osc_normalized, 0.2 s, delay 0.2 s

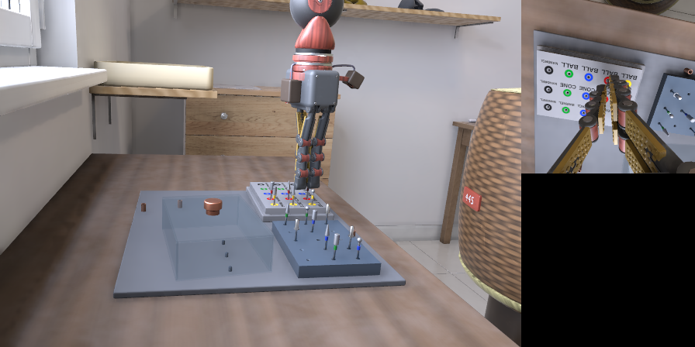R 488 4 69, -2 -1 -100, -44 90 -1, 4. Camera 546 726 251, 2 -97 -24, -100 -4 6

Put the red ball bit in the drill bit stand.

[-0.005, -0.002, -0.002, 0.000, 0.000, 0.000, 0.71]
